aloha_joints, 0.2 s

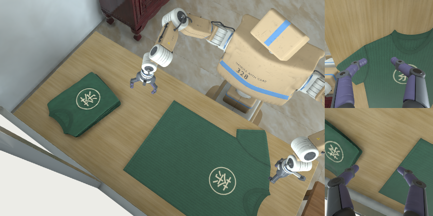R joints 142 34 -138 74 -82 30 4, 472 -446 992, 14 -14 -98, -38 91 -18, 94, tips 0 -57 146, 0 53 147. L joints 132 28 -132 87 -71 35 -37, 450 307 914, 0 0 -100, 100 0 0, 57, tips 0 37 146, 0 -37 146. Torso joints 382. Base. Camera 906 -40 2117, -33 -22 -92, -56 83 1
[2.312, 0.482, -2.295, 1.525, -1.232, 0.606, -0.648, 0.45, 0.000, 0.037, 0.146, 0.000, -0.037, 0.146, 2.473, 0.591, -2.414, 1.288, -1.431, 0.524, 0.072, 0.75, 0.000, -0.057, 0.146, 0.000, 0.053, 0.147, 0.382, 0.000, 0.000, 0.000]

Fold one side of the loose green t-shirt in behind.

[2.286, 0.495, -2.293, 1.540, -1.213, 0.574, -0.634, 0.44, 0.000, 0.036, 0.146, 0.000, -0.036, 0.146, 2.462, 0.568, -2.431, 1.338, -1.379, 0.564, 0.016, 0.67, 0.000, -0.054, 0.147, 0.000, 0.048, 0.147, 0.381, 0.000, 0.000, 0.000]
